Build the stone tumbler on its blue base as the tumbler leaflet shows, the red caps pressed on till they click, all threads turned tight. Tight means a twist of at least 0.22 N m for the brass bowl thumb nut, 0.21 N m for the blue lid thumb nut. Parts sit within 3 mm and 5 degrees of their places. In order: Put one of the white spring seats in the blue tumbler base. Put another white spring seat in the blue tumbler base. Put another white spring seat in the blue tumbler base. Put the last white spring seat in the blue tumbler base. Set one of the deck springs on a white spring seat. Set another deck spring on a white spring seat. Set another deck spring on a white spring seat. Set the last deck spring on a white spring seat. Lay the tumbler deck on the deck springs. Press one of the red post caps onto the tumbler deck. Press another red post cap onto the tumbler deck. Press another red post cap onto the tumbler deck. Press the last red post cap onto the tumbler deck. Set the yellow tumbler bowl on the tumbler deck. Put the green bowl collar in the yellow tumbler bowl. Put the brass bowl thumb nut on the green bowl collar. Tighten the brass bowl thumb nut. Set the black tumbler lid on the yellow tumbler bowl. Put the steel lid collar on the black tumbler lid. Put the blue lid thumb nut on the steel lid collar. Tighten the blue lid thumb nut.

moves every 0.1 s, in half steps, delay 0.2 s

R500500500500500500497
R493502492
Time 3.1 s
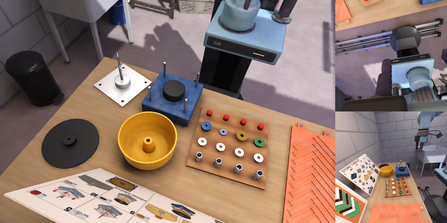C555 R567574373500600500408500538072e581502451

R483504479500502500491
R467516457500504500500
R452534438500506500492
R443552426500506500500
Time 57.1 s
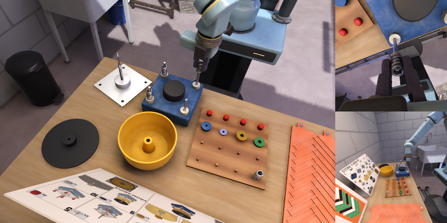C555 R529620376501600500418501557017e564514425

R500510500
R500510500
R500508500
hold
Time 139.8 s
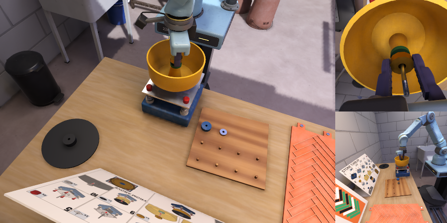C555 R508606373500600500496500400031e507517445

R512502491500608500500
R510502490500606500500
R507502488500608500500
R505502486500610500500
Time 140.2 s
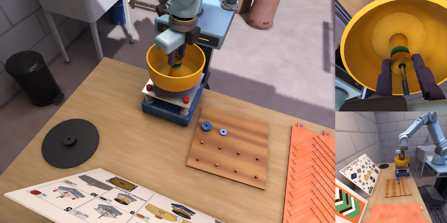C555 R511606371500600500426500433031e514517443

R501502486500612500500
R498502486500612500500
R495502486500612500500
R493502487500610500500
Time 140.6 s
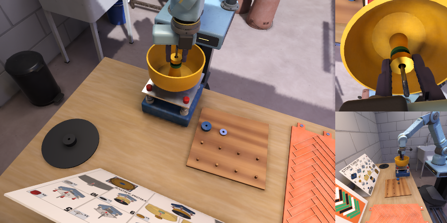C555 R512606368500600500400500510031e520518441

R490502490500610500500
R489502491500612500500
R486502495500612500500
R485502496500612500500
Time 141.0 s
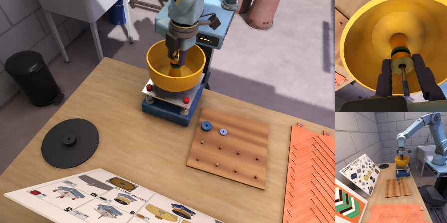C555 R510606366500600500441500581031e526520438

R484502501500612500500
R485502503500612500500
R487502507500610500500
R488502509500610500500
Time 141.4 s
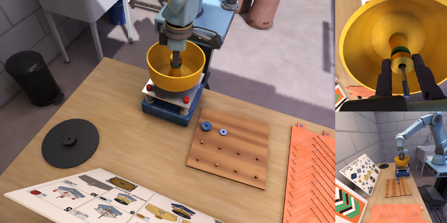C555 R507606365500600500521500598031e531521436

R491502511500612500500
R493502512500610500500
R496502512500594500500
R498502509500564500510
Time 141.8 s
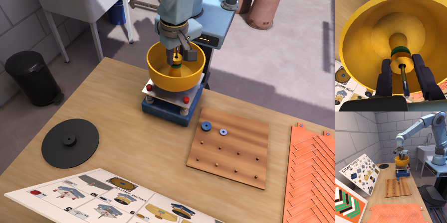C555 R505606367501600500587500549031e538523435

R499502504500534500500
hold
R500500500500502500500
hold
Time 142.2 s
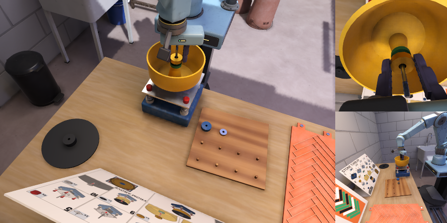C555 R504606369500600500600500500037e543524434

hold
R497500498500486500500
R492500494500470500500
R496500489500436500500
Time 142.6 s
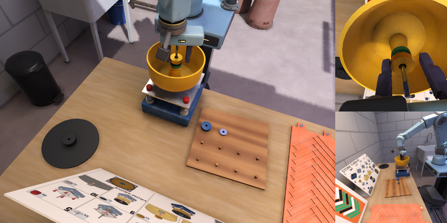C555 R504606369500600500600500500041e543524434

R502500484500402500500
R508500483500390500500
R512500484500386500500
R516500489500386500500
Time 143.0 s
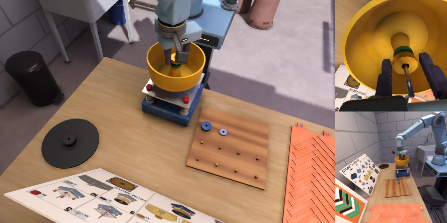C555 R504606366500600500584500554041e538523434

R517500491500386500500
R519500495500386500500
R520500500500386500500
R519498505500386500500
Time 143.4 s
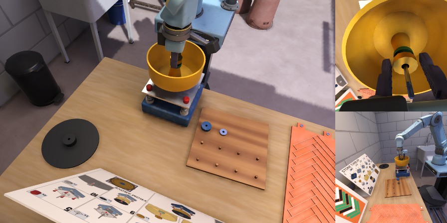C555 R507606364500600500514500599041e531522435

R518500506500386500500
R517500511500388500500
R513500515500386500500
R509500517500386500500
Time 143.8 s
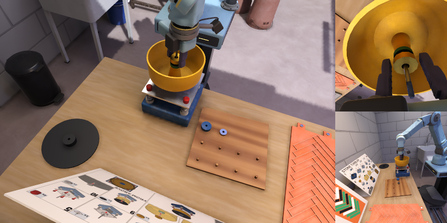C555 R512607365500600500433500574041e526520437

R505500519500386500500
R501498518500388500500
R498500519500392500500
R494502518500390500500
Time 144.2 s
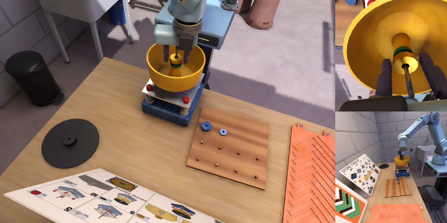C555 R513606369500600500400500498041e520518441

R489500517500390500500
R486498515500392500500
R484500511500394500500
R484500508500396500500
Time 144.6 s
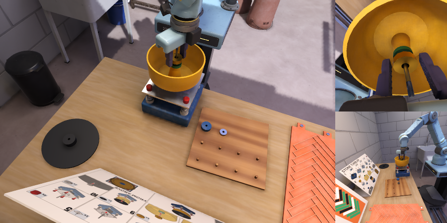C555 R511606372500600500434500425041e513516444

R482500504500396500500
R483500499500396500500
R482500497500396500500
R485500493500404500500
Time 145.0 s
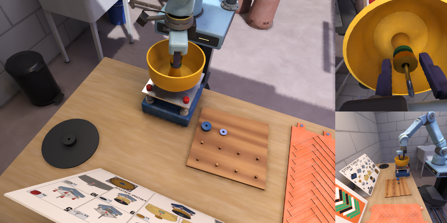C555 R508606374500600500508500400041e506517446

R491500493500424500500
R495502494500448500496
R499500494500474500500
R501500496500494500460
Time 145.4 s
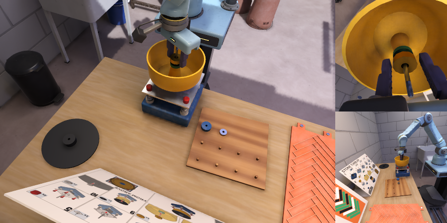C555 R505606372500600500566500425041e499519445

hold
hold
hold
hold
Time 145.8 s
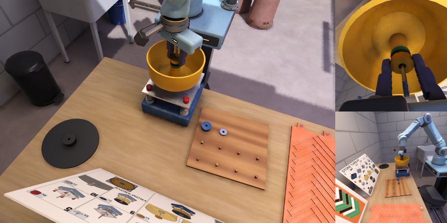C555 R505606372500600500571500430031e499520445

hold
R503500502500526500500
R506500505500556500500
R509500505500580500500
R512500504500596500500
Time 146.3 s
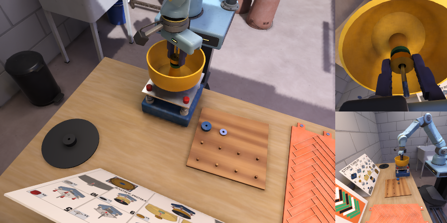C555 R506606372500600500565500424031e499519445

R514500501500606500500
R516500499500608500500
R515500497498608499500
R513500493498608499500
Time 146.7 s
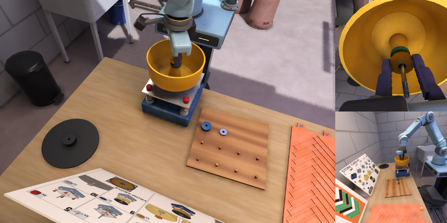C555 R508606373500600500502500400031e506517445

R512500491500608500500
R511500489500608500500
R508500486500610500500
R505502486500610500500
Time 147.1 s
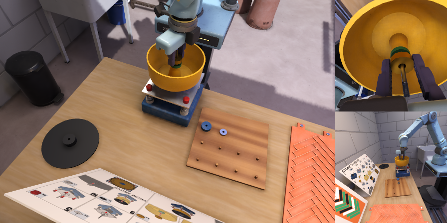C555 R511606372500600500429500429031e513517443

R502502484500612500500
R499502484500614500500
R497502485500612500500
R493502487500612500500
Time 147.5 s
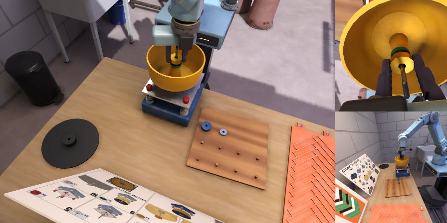C555 R512606369500600500400500506031e519518441

R490502487500610500500
R487502490500612500500
R485502493500614500500
R485502496500612500500
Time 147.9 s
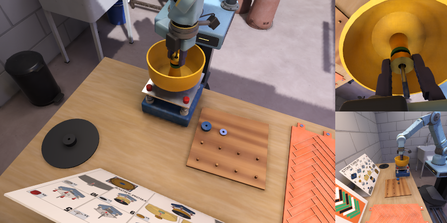C555 R511606366501600500439500579031e525520438

R484502501500612500500
R485502503500612500500
R485502506500614500500
R488502509500612500500
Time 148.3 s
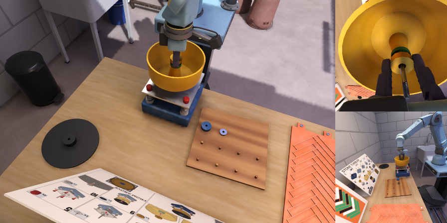C555 R507606365500600500519500598031e530521436

R489502511500612500500
R492502514502614501500
R496502512502594501500
R498502509500564500510
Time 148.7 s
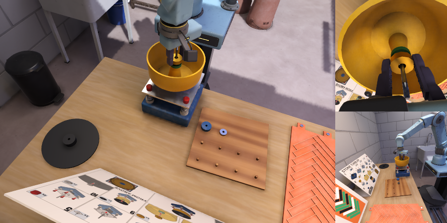C555 R505607367501600500587500550031e537522435

R499502504500534500500
hold
hold
hold
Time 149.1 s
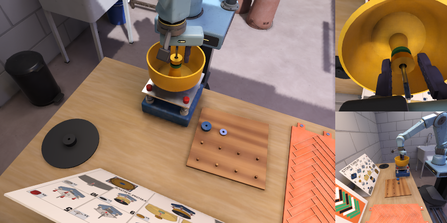C555 R504607369501600500600499500041e542524434

R500500500500500500500
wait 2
R496500499500488500500
R494500495500470500500
R496500489500436500500
